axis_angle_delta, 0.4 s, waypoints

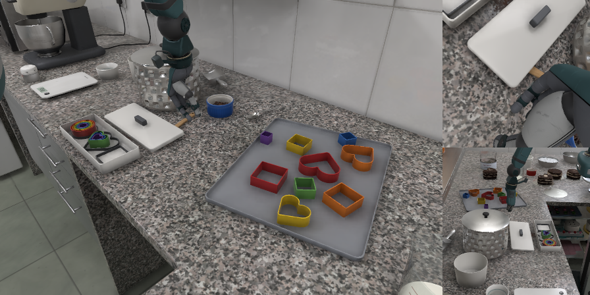R 524 177 94, 21 -55 -81, -11 81 -58, 22, tips 15 21 124, 15 72 125, 6 43 74. Base. Camera 190 -519 498, 43 71 -56, 84 -53 -3

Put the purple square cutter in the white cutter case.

position: 6.9 -4.5 -0.6; rotation: 0.28 -0.30 -0.91 33.6; gripper: 2.3; thumb: 0.0 0.0 0.0; index: 0.0 0.0 0.0; middle: 0.0 0.0 -0.1
